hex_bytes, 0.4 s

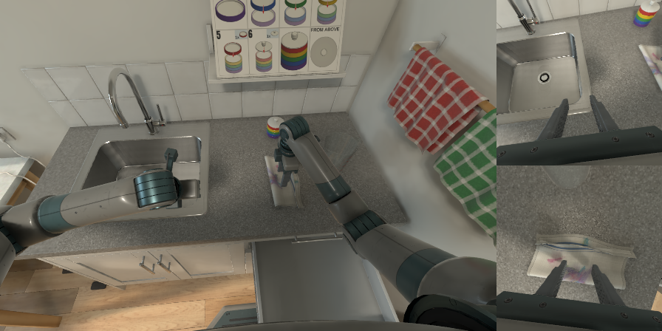R 134 713 497, -1 100 5, 8 5 -100, 58. L -196 608 365, -4 87 50, 100 0 9, 50. Base. Head -5 52. Camera 1659, 0 79 61, 100 0 0

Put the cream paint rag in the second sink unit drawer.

81C7F58CA7918178008B88008008008008008009C3800800800800800
